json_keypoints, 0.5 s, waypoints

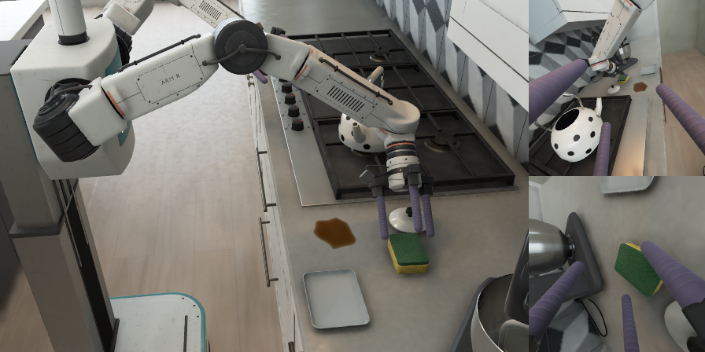R 749 -365 74, -4 -76 -65, -85 37 -38, 97. L 547 109 244, 36 -93 -7, -93 -35 -12, 116. Camera 393 -1215 814, 5 83 -56, 100 -9 -3
{"right": {"points": [753.8, -274.0, 152.4, 798.9, -386.5, 96.5, 699.4, -343.5, 52.3]}, "left": {"points": [504.2, 220.5, 252.4, 484.0, 85.1, 235.9, 610.4, 132.6, 252.2]}}

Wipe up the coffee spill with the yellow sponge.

{"right": {"points": [751.7, -296.1, 116.7, 780.2, -400.9, 53.0, 715.6, -373.3, 24.0]}, "left": {"points": [504.5, 220.2, 252.3, 484.3, 84.7, 235.7, 610.7, 132.2, 252.1]}}
